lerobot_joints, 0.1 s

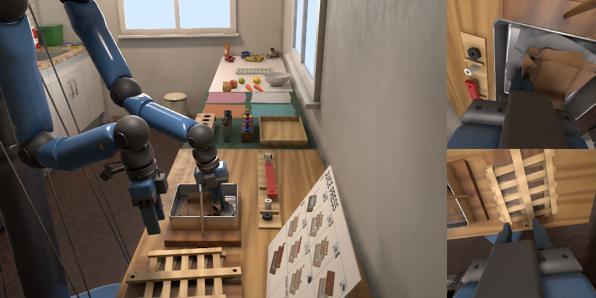R joints 26 -3 117 4 -106 -24, 402 -356 192, 14 0 -99, -1 -100 0, 46. L joints -36 26 55 -10 -74 -53, 534 -66 75, 21 5 -98, -98 1 -21, 6. Torso joints 842. Base. Camera 593 -1132 709, -4 92 -40, 100 3 -3
{"right_j1.pos": 25.7, "right_j2.pos": -3.3, "right_j3.pos": 116.5, "right_j4.pos": 3.6, "right_j5.pos": -106.0, "right_j6.pos": -24.1, "right_grip.pos": 49, "left_j1.pos": -35.7, "left_j2.pos": 26.4, "left_j3.pos": 55.0, "left_j4.pos": -9.7, "left_j5.pos": -73.5, "left_j6.pos": -52.5, "left_grip.pos": 7, "t1.pos": 842.2, "forward.pos": 0.0, "left.pos": 0.0, "turn_left.pos": 0.0}

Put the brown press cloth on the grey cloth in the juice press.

{"right_j1.pos": 25.7, "right_j2.pos": -3.3, "right_j3.pos": 116.5, "right_j4.pos": 3.6, "right_j5.pos": -106.0, "right_j6.pos": -24.1, "right_grip.pos": 49, "left_j1.pos": -35.7, "left_j2.pos": 26.6, "left_j3.pos": 54.2, "left_j4.pos": -9.8, "left_j5.pos": -72.9, "left_j6.pos": -52.4, "left_grip.pos": 7, "t1.pos": 842.2, "forward.pos": 0.0, "left.pos": -0.1, "turn_left.pos": 0.0}
